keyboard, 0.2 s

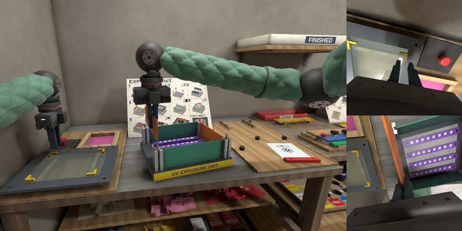R -67 198 585, -1 100 2, 95 0 32, 3. L -413 280 609, -1 100 0, -17 0 99, 20. Base. Camera 353, 0 28 96, 100 0 0

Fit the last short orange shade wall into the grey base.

R> a2 f11 s2 x3
